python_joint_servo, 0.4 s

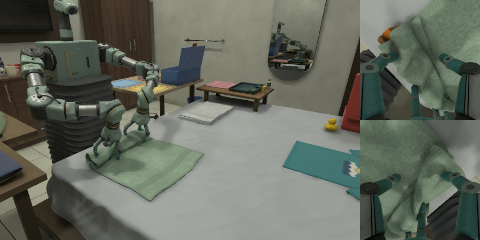R joints 64 28 -78 81 119 -118 -91, 474 -167 49, -28 -1 -96, -96 -3 28, 93, tips 0 -53 147, 52 28 146, -41 31 146. L joints 75 12 -98 74 -116 100 31, 467 34 58, -30 -2 -95, 95 1 -30, 98, tips 0 53 147, 50 -30 146, -44 -42 145. Torso joints 256. Base. Camera 1279 -788 597, -50 78 -37, 84 54 0
right.servo_j([1.109, 0.488, -1.365, 1.406, 2.084, -2.059, -1.587])
right.gripper.move(0.093)
right.move_thumb(0.000, -0.053, 0.147)
right.move_index(0.052, 0.028, 0.146)
right.move_middle(-0.041, 0.031, 0.146)
left.servo_j([1.309, 0.215, -1.703, 1.286, -2.026, 1.740, 0.539])
left.gripper.move(0.098)
left.move_thumb(0.000, 0.053, 0.147)
left.move_index(0.050, -0.030, 0.146)
left.move_middle(-0.044, -0.042, 0.145)
torso.move(0.256)
base.move(0.000, 0.000, 0.000)

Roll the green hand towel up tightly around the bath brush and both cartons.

right.servo_j([1.102, 0.484, -1.356, 1.413, 2.050, -2.041, -1.584])
right.gripper.move(0.099)
right.move_index(0.047, 0.027, 0.147)
right.move_middle(-0.058, 0.028, 0.145)
left.servo_j([1.305, 0.215, -1.707, 1.291, -2.058, 1.714, 0.577])
left.gripper.move(0.081)
left.move_thumb(0.000, 0.052, 0.147)
left.move_index(0.047, -0.026, 0.146)
left.move_middle(-0.049, -0.019, 0.147)
